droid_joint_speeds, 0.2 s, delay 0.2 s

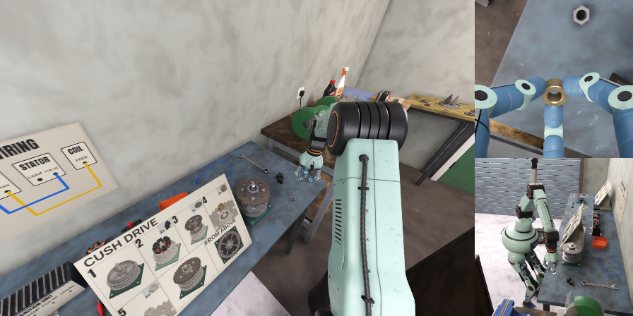R joints 41 36 83 7 55 -61, 420 -373 951, 0 0 -100, 96 27 0, 17, tips 0 -16 146, 15 9 146, -13 7 146. Torso joints 273. Base. Camera 49 171 1534, 69 -36 -62, -46 -89 0

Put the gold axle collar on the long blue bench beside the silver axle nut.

[-0.02, 0.20, 0.01, 0.02, -0.21, -0.01, 0.99, 0.000, 0.000, 0.000, 0.000, 0.000, 0.000, 0.000, 0.000, 0.000, 0.000, 0.000, 0.000, 0.00]
